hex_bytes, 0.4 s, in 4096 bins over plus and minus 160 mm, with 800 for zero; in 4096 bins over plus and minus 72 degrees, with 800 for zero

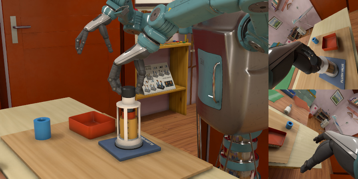R -149 187 1309, 0 100 0, -98 0 -22, 96, tips 15 -12 123, 21 106 124, 4 106 125. L -18 252 974, 1 100 0, 98 -1 -19, 34, tips 14 -22 124, 22 -71 126, 4 -71 125. Base. Camera 447, 0 25 97, 100 1 0

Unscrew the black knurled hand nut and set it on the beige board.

8008008008008008000008008008008008008008008008007F97E67FF8088042F8CE080A7B27D97FF8487DB7FD8207F7800800800
